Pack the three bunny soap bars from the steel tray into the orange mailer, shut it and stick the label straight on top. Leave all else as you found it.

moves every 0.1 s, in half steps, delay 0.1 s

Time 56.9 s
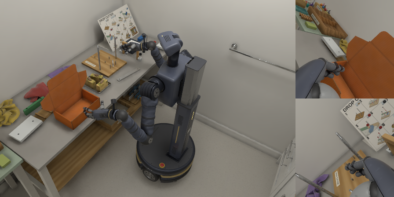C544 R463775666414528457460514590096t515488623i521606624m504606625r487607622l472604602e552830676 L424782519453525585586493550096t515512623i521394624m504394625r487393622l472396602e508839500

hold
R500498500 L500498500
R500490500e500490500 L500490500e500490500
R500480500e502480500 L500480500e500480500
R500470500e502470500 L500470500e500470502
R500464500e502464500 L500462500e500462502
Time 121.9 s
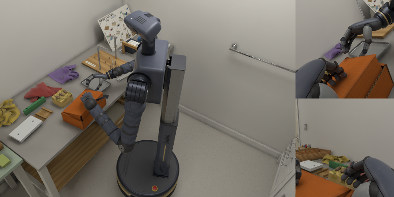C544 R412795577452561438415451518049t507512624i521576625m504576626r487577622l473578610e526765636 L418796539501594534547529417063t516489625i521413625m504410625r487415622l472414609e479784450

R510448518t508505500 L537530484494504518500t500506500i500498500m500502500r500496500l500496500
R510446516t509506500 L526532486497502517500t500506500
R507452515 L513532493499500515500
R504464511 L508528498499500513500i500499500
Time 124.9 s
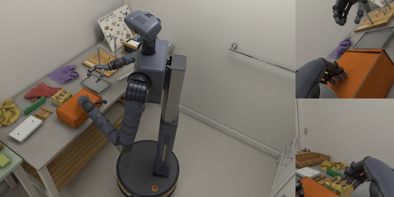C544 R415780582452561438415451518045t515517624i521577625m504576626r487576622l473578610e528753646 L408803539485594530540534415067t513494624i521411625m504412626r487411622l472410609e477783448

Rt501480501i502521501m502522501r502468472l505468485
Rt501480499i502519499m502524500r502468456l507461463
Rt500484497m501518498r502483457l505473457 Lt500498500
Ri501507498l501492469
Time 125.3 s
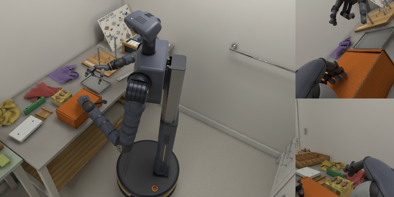C544 R415780582452561438415451518091t515494625i523601626m506601627r490541585l479540584e528753646 L408803539485594530540534415067t513494624i521411625m504412626r487411622l472410609e477783448

Rm500503499l500501485
Rr500501497l501500496 L500500500t500498500
R503500503t500508502i500496501m500496501r500500498l500501497 L502498500t501498500i500504500m500503500r500503500l500502500
R514496528503504503500t500517501i500488501m500487500r500500499 L505486497t501499500i500512500m500512500r500512500l500511500
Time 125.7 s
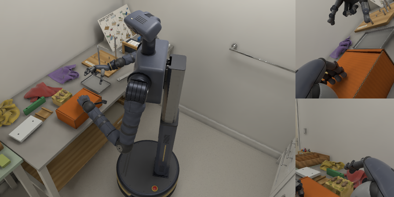C544 R415780582452561438415451518096t515488623i524606624m506606625r490540567l479538562e528753646 L408803539485594530540534415068t514494624i521412625m504412626r487411622l472410609e477783448

R529490559506510507500t500516501i500488501 L511474494500502500500t501492500i500504500m500502499r500506500l500504500
R542488581508516509500t500511500i500489500m500489500 L509464492500506500500t501477498i500509500m500504499r500505500l500503499
R548486590508518510500t500511500i500490500m500488500 L500462490502510502500t503464493i499514498m500506498r500503500l500501499
R549486594509518512500t500514500i500490500m500488500 L479470486504514501500t500499500i500504500m500505500r500504500l500504500
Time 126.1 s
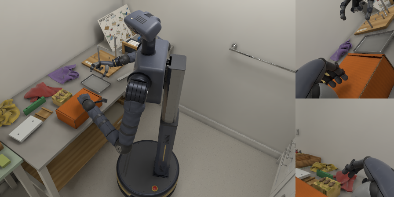C544 R421778596444561445419446522071t515505624i524591626m506592625r490540566l478539560e540750644 L409796538485594531537534414045t515480624i521422625m504418625r487420622l472417609e476782446

R547488596511520512500t500513500i500490500m500488500 L460482484506518501500t499510502m500504501l500503500
R548488598511522512500t500510500i500490500m500488500e578500436 L448488485506520501500e442478488
R548486598511522514500t500509500i500489500m500488500 L443488484506522501500e442478496
R550488598512522516500t500508500i500488500m500488500 L441488484506522501500
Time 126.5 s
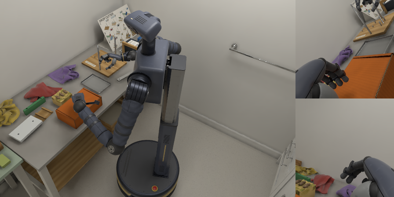C544 R432775617431560459428437529042t515520625i524578626m506576625r490540566l478539560e558748633 L401792535489592537525538411043t515482624i521424625m504424625r487423622l473421609e466778442

R549488596514524516500t501502499i500497499m500498499l501500499 L439490484506520501500
R547488594514526516500t500501500i500497500m500498500l501500500 L440490486506520501500
R547488594514528517500t500503499i500497499m500498499 L444490487506520501500
R549490594514528517500t501511498i499492499m500493499r500500498l500500498 L450492488508520500500
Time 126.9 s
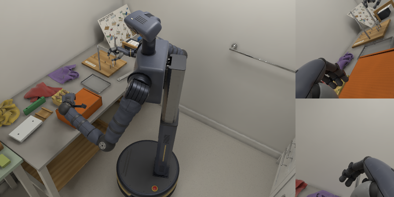C544 R442772639419554478442426534030t515525624i524570626m506570625r490540566l479539560e568751617 L388790532495591542510542410044t515483625i521424625m504424625r487423622l473421609e453773444

R551490593513526514500t500501500i500499500m501500500r501500500l500499500 L454492487508520500500
R551490593514524509500t501506499i500497500m500497500r500500499l500500499 L455490489506520501500
R551490593514520507500t499496501i501501501m500501501r500500501l500500501e491518479 L455488489507518503500
R553492593513516503500t500503500i500498500m500498500r499500500l500501500 L459490490506514501500
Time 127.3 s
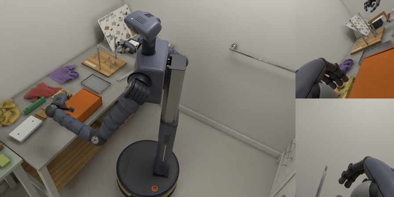C544 R454769660412548500455418535020t516531623i524566625m506566625r490540565l479539559e569757606 L378788530502588548497548412044t515483625i521424625m504424625r487423622l473421609e443768449

R555494593512514499500t499496501i500501500m500501500r500500501l500500501 L467492491504510501500
R557494592511512496500 L480494494502506502500
R559494592512510491500
R559498592512510487500
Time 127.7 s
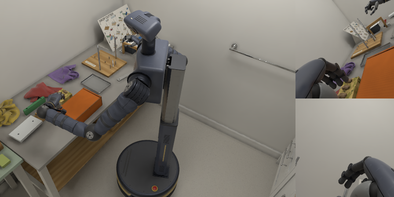C544 R466768680413549512457415531023t515528624i524566625m506566625r490540566l478539560e568757608 L372786529505586550491551414044t515483625i521424625m504424625r487423622l473421609e436763453

R558500590509510486500
R560508587509510484500
R561516585506512482500
R560532579504518481500
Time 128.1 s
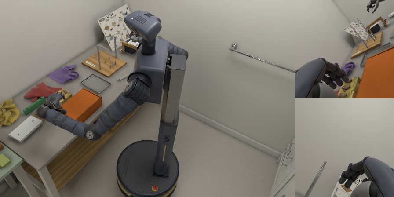C544 R480769700421557522450418529024t515527624i524566625m506566625r490540566l478539560e569750616 L372786529504586550491550414044t515483625i521424625m504424625r487423622l473421609e436763454

R558546569504522479500
R559558563504522479500
R558562561502520479500e486506513
R550556553501516484500
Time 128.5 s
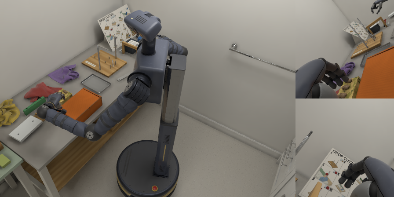C544 R494780715434567534443426535024t515527624i524566625m506566625r490540566l478539560e568747621 L372786529504586550491550414044t515483625i521424625m504424625r487423622l473421609e436763453

R540546543499512488500
R524528526500508492500
hold
hold
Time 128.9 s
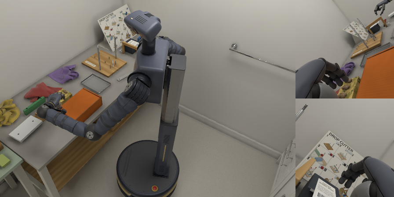C544 R501789723442572539440431540024t515527624i524566625m506566625r490540566l478539560e565749624 L372786529504586550491550414044t515483625i521424625m504424625r487423622l473421609e436764453

hold
R493524506
R486548513
R481558516500500502500
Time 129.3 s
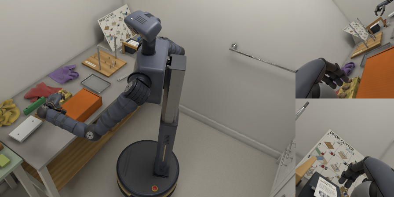C544 R501792723443572539440431540024t515527624i524566625m506566625r490540566l478539560e564750625 L372786528504586550491550414044t515483625i521424625m504424625r487423622l473421609e436764453

R481556516
R478542519
R474526520
R473514518
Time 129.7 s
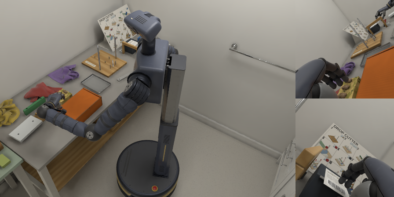C544 R496802728442571539441430540024t515527624i524566625m506566625r490540566l478539560e553756630 L372786529504586550491550414044t515483625i521424625m504424625r487423622l473421609e436764453

R477506515
R486502509
hold
hold
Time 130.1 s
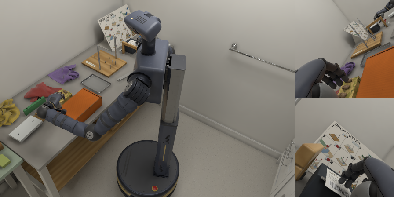C544 R492804731442572539440430540024t515527624i524566625m506566625r490540566l478539560e548756634 L372786529504586550491550414044t515483625i521424625m504424625r487423622l473421609e436764453

hold
hold
Rt500505500i500496500m500497500
Rm500496500
Rt500505500i500495500
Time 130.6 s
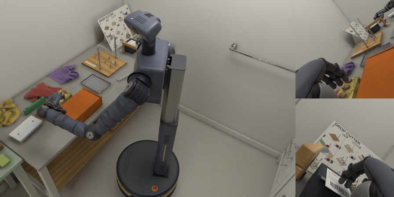C544 R492804730442572539440430540023t515528624i524566625m506566625r490540566l478539560e548756633 L372786529504586550491550414044t515483625i521424625m504424625r487423622l473421609e436764453

Rt500504500i500495500m500496500
Rt500504500i500495500m500496500
Rt500504500i500495500m500496500
Rt500504500i500495500m500496500
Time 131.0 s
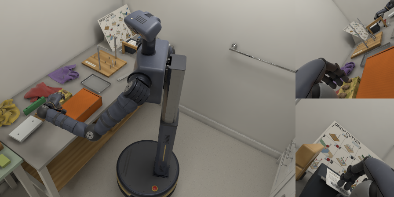C544 R492804730442572539440430540011t515534624i524559625m506560625r490540566l478539560e548756633 L372786529504586550491550414044t515483625i521424625m504424625r487423622l473421609e436764453

Rt500504500i500495500m500496500
Rt500505500i500499500m500496501
Rm500496500
Rt500504498i499496499m500499499
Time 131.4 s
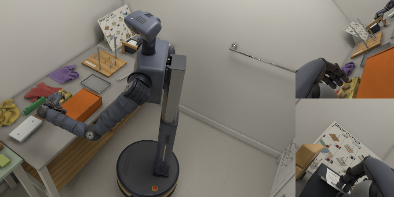C544 R492803730442572539441430540005t515536625i524556626m506556625r490540566l478539560e548756633 L372786529504586550491550414044t515483625i521424625m504424625r487423622l473421609e436764453

R498502500t501508497i499494499m500497498r500500498l500500498
Ri499494498r500500497l501500497
hold
Rt501508498r500500497l501501497
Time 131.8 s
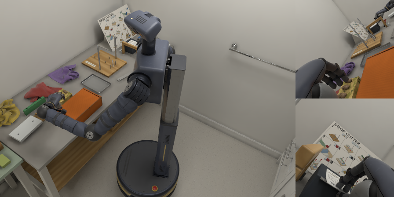C544 R492803730442571539441430540002t515538624i524555626m506556625r490540564l479539558e548756633 L372786529504586550491550414044t515483625i521424625m504424625r487423622l473421609e436764453

Rt501508497m500497498r500500497
Rt501509497i499494498m500496498l500500498
R500502500t501510497i498493498r500500497l500500498
R500498498t501509497m499495498l500500498
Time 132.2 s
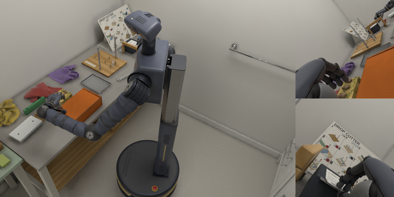C544 R492803730442571539441430540001t515540624i524555626m507556625r490540561l479540555e548756633 L372786529504586550491550414044t515483625i521424625m504424625r487423622l473421609e436764453

R505482495i498493497r500501497l500501498
R512464491i498492497l500501498
R520444488
R520430488i499495498r499501498l500501498
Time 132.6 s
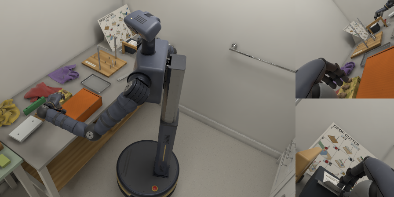C544 R493800730442572539440430540000t515542623i523553625m506554624r490541558l479540553e552755632 L372786529504586550491550414044t515483625i521424625m504424625r487423622l473421609e436764453

R512418491
R507412494
R501418496498500502500r500502499
R498424492499498506500
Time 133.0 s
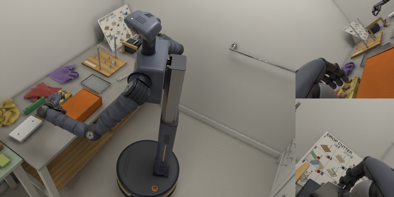C544 R496783728442572539440430540000t515542623i523552625m506554624r490541556l478541551e563745629 L372786529504586550491550414044t515483625i521424625m504424625r487423622l473421609e436764453

R491422477503494514500e522488481
R484422456502492520500
R476438434503490526500
R468458417504488530500
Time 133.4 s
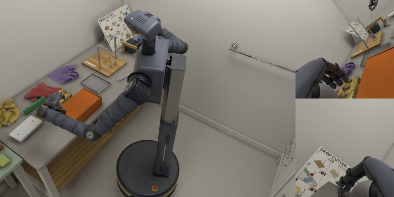C544 R494766722435566537445425538000t515542623i523552625m506554624r490543556l478541551e569741626 L372786529504586550491550414044t515483625i521424625m504424625r487423622l473421609e436764453

R461480406502488530500
R461496404502488530500
R459508404504488528500
R457512405503488526500
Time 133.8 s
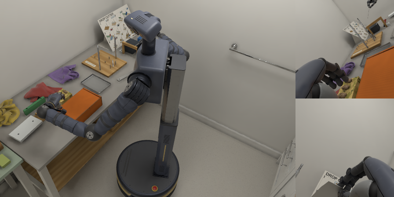C544 R485759703420549533460414531000t515542623i523552625m506554624r490543556l478541551e570752612 L372786529504586550491550414044t515483625i521424625m504424625r487423622l473421609e436764453

R453514406500488520500
R449514407501488514500e477544441
R444512410502490508500e481534449
R440512413501490504500t501506498i499495498
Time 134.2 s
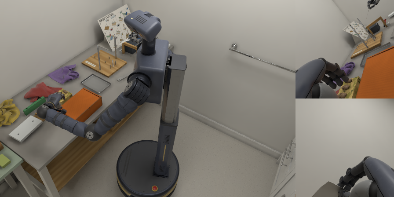C544 R474762683411536527471408527000t515542623i523552625m506554624r490543556l478541551e565763599 L372786529504586550491550414044t515483625i521424625m504424625r487423622l473421609e436763453

R437510415500490498500
R435508418498492492500
R432506421499492486500
R428506423498492482500
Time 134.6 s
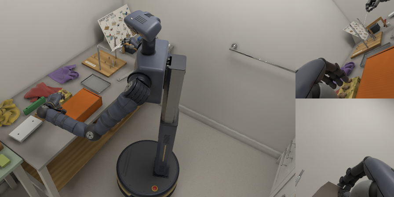C544 R460764664409537521469408525000t515542623i523552625m506554624r490543556l478541551e564766591 L372786529504586550491550414044t515483625i521424625m504424625r487423622l473421609e436763453

R423504427497492478500
R421504429499494476500
R419502429498494472500
R417500430497494468500
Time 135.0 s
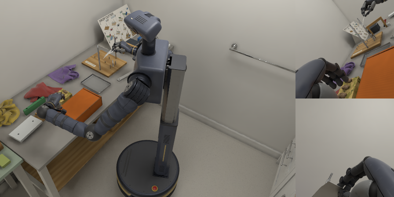C544 R443765648415551516454415524000t515542623i523552625m506554624r490543556l478541551e566762600 L372786529504586550491550414044t515483625i521424625m504424625r487423622l473421609e436764453

R417502430497494468500
R419504427498496470500
R422504423500498471500e384466629
R429504419501498475500e371486595
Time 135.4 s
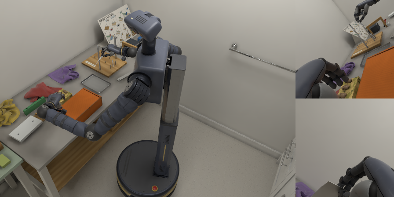C544 R426766632428569511435428524000t515542623i523552625m506554624r490543556l478541551e556751632 L372786529504586550491550414044t515483625i521424625m504424625r487423622l473421609e436764453

R438504419502500479500e373524546
R444504418503502483500e379560499
R450504409503504487500e388582463
R454504401502504491500e394590435
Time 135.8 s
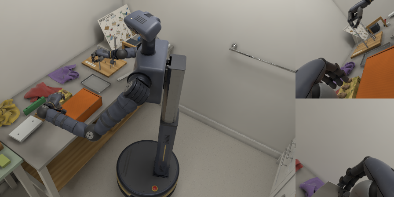C544 R412768615440579512424439524000t515542623i523552625m506554624r490543556l478541551e529756643 L372786529504586550491550414044t515483625i521424625m504424625r487423622l473421609e436764453

R459504396504506499500e409588411
R467504395505508503500
R477504392506510509500
R487504390507510513500t501505499i499494498m500498499e461558386
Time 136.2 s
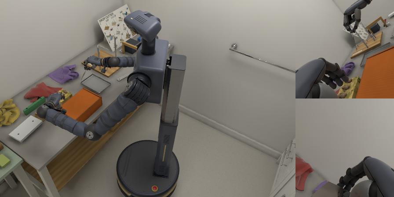C544 R402769594443580518424440526000t515542623i523552625m506554624r490543556l478541551e509775626 L372786529504586550491550414044t515483625i521424625m504424625r487423622l473421609e436763453

R493506391510512516500e472544389
R497506390510514520500e481532392
R497508390509514523500t501507498i498494498m500496499e484522395
R497510392509514525500e483514401
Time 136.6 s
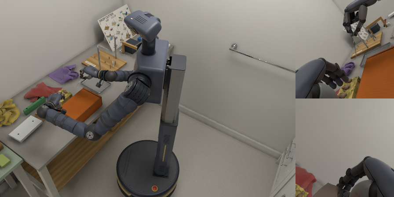C544 R400770570436572529434430528000t514541624i524551625m506555625r490543556l478541551e501785601 L372786529504586550491550414044t515483625i521424625m504424625r487423622l473421609e436764453

R498512394511516524500e478508407
R499516400511516524500e473500414
R499524427509512521500e477496440
R499530457507508515500e478494472
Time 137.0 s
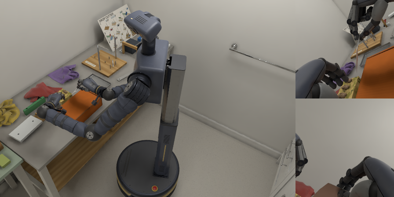C544 R398772548429557542451418528000t514541624i523551625m506554625r490543556l478541551e496787580 L372786529504586550491550414044t515483625i521424625m504424625r487423622l473421609e436764453

R501524484504506507500e482496494
Re492498500
hold
hold
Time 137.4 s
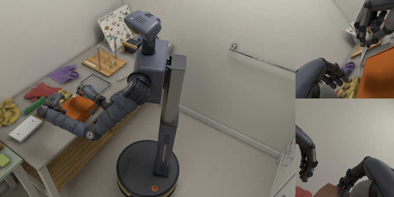C544 R398777542427550547459413527000t514541624i523551625m506554625r490543556l478541551e492786577 L372786529504586550491550414044t515483625i521424625m504424625r487423622l473421609e436764453

R500524498493506506500e489498494
R499546496484514510500e477494489
R503548493486512509500e473494489
R509540492491508506500e479494496
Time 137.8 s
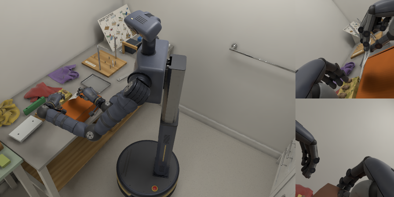C544 R398781542428550548463414534000t514541624i523551625m506554625r490543556l478541551e490785576 L372786529504586550491550414044t515483625i521424625m504424625r487423622l473421609e436764453

R516538490e484496501
R520536490e485496505
R518534490e485496505
R514532491e484496503
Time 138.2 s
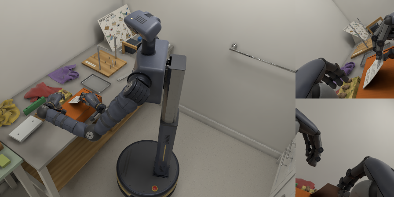C544 R401790540428549548467414539000t514541624i523551625m506554625r490543556l478541551e486784576 L372786529504586550491550414044t515483625i521424625m504424625r487423622l473421609e436764453

R513534493e482494502
R509530496e482494502
R506518499e490496500
hold
